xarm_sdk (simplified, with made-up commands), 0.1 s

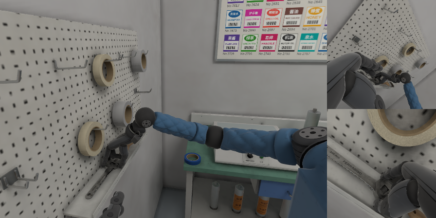R 642 -280 323, 1 3 -100, 100 2 1, 14, tips 19 41 122, 29 106 123, 6 36 73, -18 107 121. L 389 102 542, -18 -98 -13, -98 18 -3, 96, tips 17 13 122, 29 -106 124, 6 -107 125, -18 -107 121. Camera 333 275 762, 22 -92 -33, -97 -23 -1
right.set_servo_cartesian([641.5, -280.1, 323.2, 179.5, -1.9, 91.1])
right.set_gripper_position(124)
right.move_thumb(19.3, 40.6, 122.3)
right.move_index(29.1, 106.3, 123.3)
right.move_middle(5.6, 35.7, 73.0)
right.move_ring(-18.0, 106.6, 120.9)
left.set_servo_cartesian([388.5, 102.4, 542.3, -164.7, -82.5, -115.8])
left.set_gripper_position(850)
left.move_thumb(16.8, 12.6, 122.0)
left.move_index(29.1, -105.9, 123.5)
left.move_middle(5.6, -106.9, 124.6)
left.move_ring(-18.0, -107.0, 121.0)

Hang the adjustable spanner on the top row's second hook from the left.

right.set_servo_cartesian([641.7, -278.7, 319.6, 179.7, -1.9, 91.1])
right.set_gripper_position(137)
right.move_thumb(18.3, 42.6, 121.8)
right.move_index(30.0, 113.3, 120.7)
right.move_middle(5.6, 35.4, 73.5)
right.move_ring(-17.6, 106.0, 120.9)
left.set_servo_cartesian([388.9, 102.7, 542.2, -164.4, -82.5, -116.1])
